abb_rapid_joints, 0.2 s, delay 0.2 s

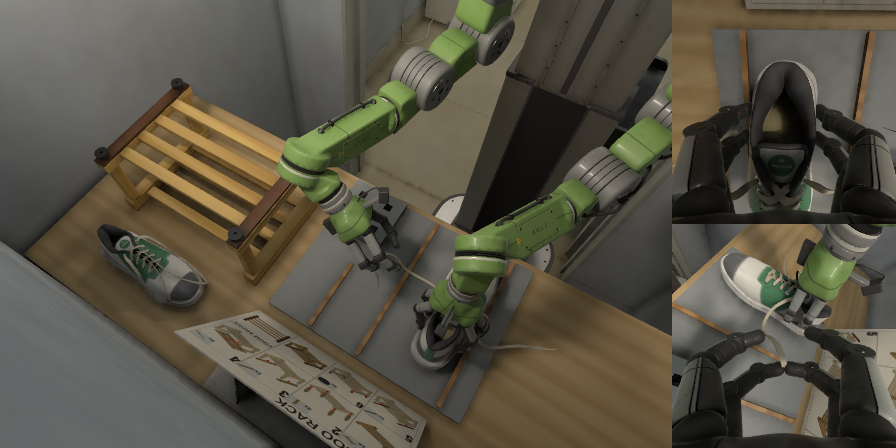R joints 12 -11 87 25 97 -135 14, 517 -115 184, -1 71 -71, 82 42 40, 42, tips 18 -27 140, 18 31 147, -18 7 132, -18 -7 132. L joints -21 -6 62 51 35 -118 151, 543 38 81, 19 1 -98, 1 -100 -1, 63, tips 18 39 146, 18 -40 146, -18 -47 147, -18 41 147. Torso joints 749. Base. Camera 878 60 1024, -38 -31 -87, -57 82 -4
T_ROB_R: MoveAbsJ [12.2,-11.1,86.6,25.2,96.6,-135.5,14.2], vmax, fine, tool0;
T_ROB_R: g_MoveTo 42.1;
T_ROB_R: Set_thumb [18.4,-27.4,140.4];
T_ROB_R: Set_index [18.4,30.8,147.0];
T_ROB_R: Set_middle [-18.4,7.4,131.8];
T_ROB_R: Set_ring [-18.4,-7.4,131.7];
T_ROB_L: MoveAbsJ [-21.4,-6.4,61.5,50.6,35.0,-117.6,150.8], vmax, fine, tool0;
T_ROB_L: g_MoveTo 63.3;
T_ROB_L: Set_thumb [18.2,39.2,146.2];
T_ROB_L: Set_index [18.4,-40.2,146.4];
T_ROB_L: Set_middle [-18.4,-46.7,146.9];
T_ROB_L: Set_ring [-18.4,41.5,146.5];
Set_torso [748.5];
Set_base [0.0,0.0,0.0];

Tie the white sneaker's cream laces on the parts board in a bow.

T_ROB_R: MoveAbsJ [12.2,-10.9,86.5,25.0,96.5,-135.3,14.0], vmax, fine, tool0;
T_ROB_R: g_MoveTo 41.9;
T_ROB_R: Set_thumb [18.4,-27.4,140.3];
T_ROB_R: Set_index [18.4,30.3,146.2];
T_ROB_R: Set_middle [-18.4,5.1,130.4];
T_ROB_R: Set_ring [-18.4,-5.1,130.2];
T_ROB_L: MoveAbsJ [-21.4,-5.8,58.9,49.9,33.1,-113.8,148.9], vmax, fine, tool0;
T_ROB_L: g_MoveTo 48.3;
T_ROB_L: Set_thumb [18.2,11.6,139.4];
T_ROB_L: Set_index [18.4,4.5,131.5];
T_ROB_L: Set_middle [-18.4,-5.7,136.9];
T_ROB_L: Set_ring [-18.4,-0.9,133.6];
